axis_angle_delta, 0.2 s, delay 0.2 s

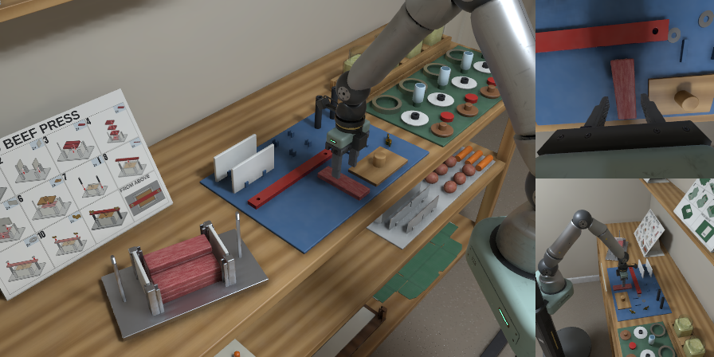R 336 -356 65, 1 0 -100, -77 -64 -1, 55. Base. Camera 624 676 892, -7 -77 -63, -99 10 -1

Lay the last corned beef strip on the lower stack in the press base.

position: 0.0 0.0 -2.9; rotation: -0.63 0.78 -0.01 0.7
base: 0.0 0.0 0.0
